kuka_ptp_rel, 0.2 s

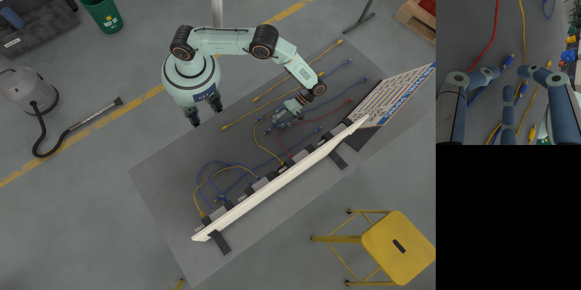R joints -39 65 69 138 -88 30, 468 193 894, 0 -82 -57, -87 -28 41, 30, tips 0 -23 147, 20 12 146, -20 11 146. Torso joints 313. Base. Camera 844 -285 2083, -35 13 -93, 54 84 -8

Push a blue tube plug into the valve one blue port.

PTP_REL {A1 1.14, A2 -0.96, A3 2.88, A4 -0.86, A5 2.18, A6 0.41}
